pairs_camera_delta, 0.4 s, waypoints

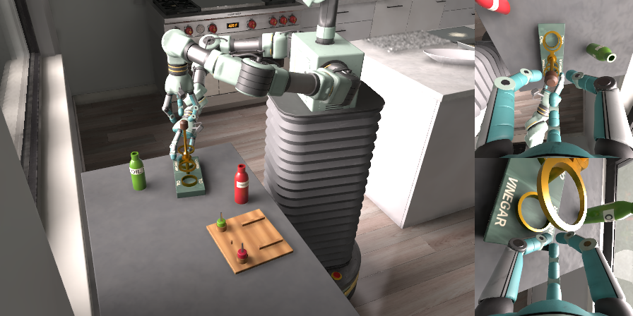R -232 -6 1536, -30 92 -24, -92 -34 -18, 9, tips 0 -12 146, 11 6 147, -11 6 146. L -182 -138 1336, -1 85 53, -76 34 -55, 45, tips 0 30 147, 26 -15 146, -26 -15 146. Base. Camera 880, 0 -84 -55

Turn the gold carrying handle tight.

R: position x=+0 y=+1 z=+0 rotation rx=+0.1 ry=+0.1 rz=-0.2 grip=+1 thumb thumb_x=+0 thumb_y=+0 thumb_z=+1 index index_x=+0 index_y=+0 index_z=+0 middle middle_x=+0 middle_y=+0 middle_z=+0 | L: position x=+1 y=-9 z=+12 rotation rx=+0.4 ry=-51.0 rz=-32.8 grip=+1 thumb thumb_x=+0 thumb_y=+0 thumb_z=+0 index index_x=+0 index_y=+0 index_z=+0 middle middle_x=+0 middle_y=+0 middle_z=+0 | base forward=+0 left=+0 turn_left=+0.0
